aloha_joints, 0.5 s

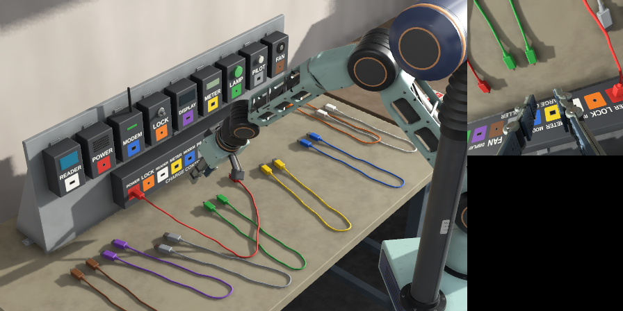R joints -66 35 -10 99 -29 16 50, 424 524 108, 46 32 -83, -58 82 0, 32. Torso joints 369. Base. Camera -1042 616 1209, 81 -9 -58, -12 -99 0
[-1.152, 0.616, -0.173, 1.733, -0.505, 0.284, 0.875, 0.23, 0.369, 0.000, 0.000, 0.000]

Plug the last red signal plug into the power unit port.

[-1.034, 0.579, -0.246, 1.907, -0.527, 0.101, 0.834, 0.23, 0.369, 0.000, 0.000, 0.000]
